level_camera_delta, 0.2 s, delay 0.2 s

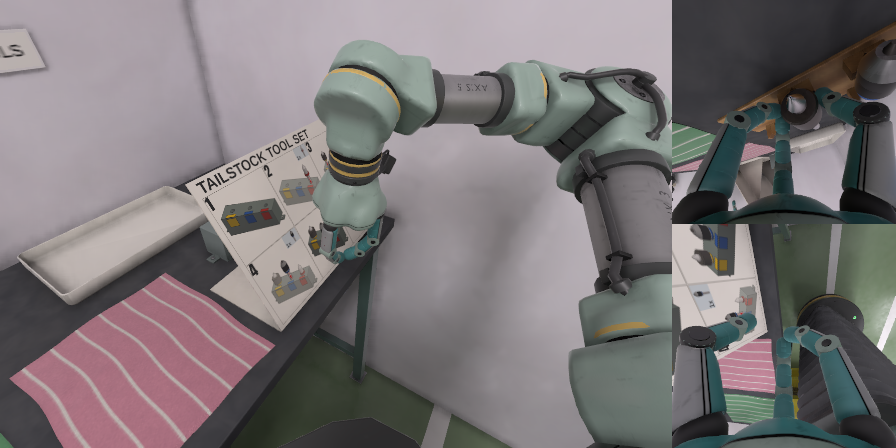R 12 308 344, -6 99 16, 39 17 -91, 24, tips 0 -43 146, 7 4 147, -8 4 147. L -733 450 165, 20 85 49, -93 1 36, 28, tips 0 47 147, 8 -6 146, -7 -6 147. Base. Camera 488, 0 60 80, 100 0 0

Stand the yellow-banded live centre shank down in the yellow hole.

R500500500500500500499t500500501i499500499m501501500 L497496502496500502485t500491499i498505499m503507497 B500500500
